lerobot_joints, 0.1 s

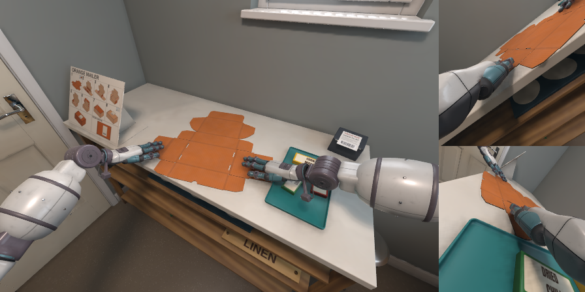R joints 85 67 -93 111 59 -18 11, 648 -219 838, 18 17 -97, 68 69 24, 36, tips 72 128 92, 38 177 119, 7 190 124. L joints 43 44 -20 92 70 -53 -30, 762 321 838, 19 -14 -97, -75 61 -24, 37, tips 72 -128 92, 38 -178 119, 7 -192 124. Torso joints 492. Base. Head -2 42. Camera 191 -3 1465, 75 -3 -67, -4 -100 0
{"right_j1.pos": 84.8, "right_j2.pos": 66.6, "right_j3.pos": -93.1, "right_j4.pos": 111.3, "right_j5.pos": 59.4, "right_j6.pos": -18.0, "right_j7.pos": 11.1, "right_grip.pos": 30, "right_thumb_x.pos": 72.1, "right_thumb_y.pos": 127.6, "right_thumb_z.pos": 91.6, "right_index_x.pos": 37.6, "right_index_y.pos": 177.3, "right_index_z.pos": 119.2, "right_middle_x.pos": 6.7, "right_middle_y.pos": 190.1, "right_middle_z.pos": 124.5, "left_j1.pos": 42.9, "left_j2.pos": 43.8, "left_j3.pos": -19.7, "left_j4.pos": 92.1, "left_j5.pos": 69.8, "left_j6.pos": -52.6, "left_j7.pos": -29.6, "left_grip.pos": 31, "left_thumb_x.pos": 72.3, "left_thumb_y.pos": -127.8, "left_thumb_z.pos": 91.8, "left_index_x.pos": 37.8, "left_index_y.pos": -178.0, "left_index_z.pos": 119.0, "left_middle_x.pos": 6.8, "left_middle_y.pos": -191.7, "left_middle_z.pos": 123.8, "t1.pos": 492.0, "forward.pos": 0.0, "left.pos": 0.0, "turn_left.pos": 0.0, "pan.pos": -2.4, "tilt.pos": 41.8}

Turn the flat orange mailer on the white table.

{"right_j1.pos": 92.0, "right_j2.pos": 65.4, "right_j3.pos": -100.2, "right_j4.pos": 106.6, "right_j5.pos": 82.5, "right_j6.pos": -16.2, "right_j7.pos": -11.2, "right_grip.pos": 28, "right_thumb_x.pos": 71.6, "right_thumb_y.pos": 127.9, "right_thumb_z.pos": 91.8, "right_index_x.pos": 37.1, "right_index_y.pos": 177.3, "right_index_z.pos": 119.5, "right_middle_x.pos": 3.7, "right_middle_y.pos": 184.1, "right_middle_z.pos": 131.5, "left_j1.pos": 38.9, "left_j2.pos": 45.0, "left_j3.pos": -18.6, "left_j4.pos": 97.8, "left_j5.pos": 63.9, "left_j6.pos": -51.1, "left_j7.pos": -20.8, "left_grip.pos": 28, "left_thumb_x.pos": 72.4, "left_thumb_y.pos": -127.7, "left_thumb_z.pos": 91.9, "left_index_x.pos": 37.8, "left_index_y.pos": -179.0, "left_index_z.pos": 117.0, "left_middle_x.pos": 6.8, "left_middle_y.pos": -187.7, "left_middle_z.pos": 127.7, "t1.pos": 491.7, "forward.pos": 0.0, "left.pos": 0.1, "turn_left.pos": 0.0, "pan.pos": -2.4, "tilt.pos": 41.8}
